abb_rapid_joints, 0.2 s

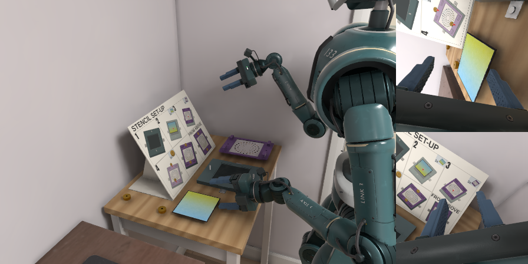R joints 12 9 13 131 -148 81 131, 503 -248 321, 87 27 -41, 47 -71 52, 46. L joints -17 21 -39 110 -65 -43 169, 392 127 64, 95 0 -32, -32 0 -95, 85. Torso joints 494. Base. Camera 114 861 674, 38 -81 -44, -91 -40 -4
T_ROB_R: MoveAbsJ [12.1,8.8,12.8,131.0,-148.2,81.4,131.1], vmax, fine, tool0;
T_ROB_R: g_MoveTo 45.6;
T_ROB_L: MoveAbsJ [-17.3,20.9,-39.1,110.4,-64.7,-43.4,168.8], vmax, fine, tool0;
T_ROB_L: g_MoveTo 85.0;
Set_torso [493.6];
Set_base [0.0,0.0,0.0];

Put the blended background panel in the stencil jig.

T_ROB_R: MoveAbsJ [12.0,8.8,12.8,131.0,-148.2,81.2,131.0], vmax, fine, tool0;
T_ROB_L: MoveAbsJ [-17.3,18.7,-37.0,107.5,-65.8,-40.5,169.3], vmax, fine, tool0;
Set_base [-0.1,0.2,0.0];
